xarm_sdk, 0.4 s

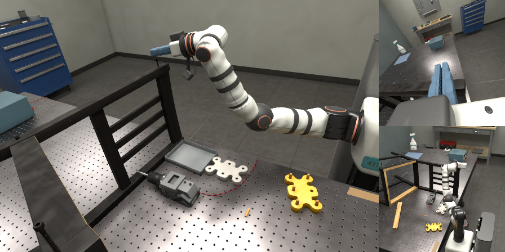R 258 -705 378, 9 -97 -21, -100 -9 -4, 3. Camera 876 -182 627, -68 -47 -56, -51 86 -10
arm.set_servo_cartesian([257.7, -705.3, 378.4, -169.8, -77.5, -95.1])
arm.set_gripper_position(25)

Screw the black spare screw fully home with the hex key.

arm.set_servo_cartesian([254.4, -707.8, 380.5, -134.8, -79.2, -89.4])
arm.set_gripper_position(0)
